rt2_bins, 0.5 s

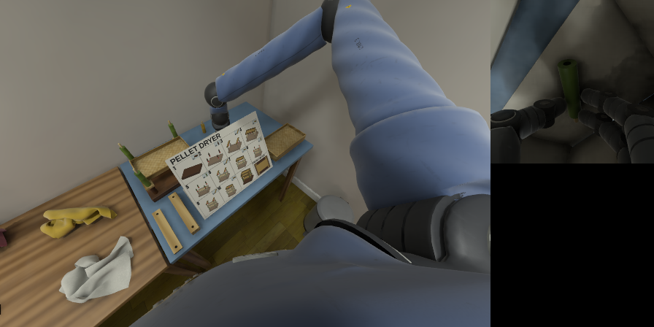R 597 -98 812, -41 7 -91, -50 -85 16, 17, tips 0 -19 174, 15 21 177, -15 19 176. Base. Camera 127 -30 1479, 57 -20 -80, -33 -94 0

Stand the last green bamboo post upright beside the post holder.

0 134 138 128 124 116 116 212 128 125 130 128 130 129 128 131 129 128 128 128
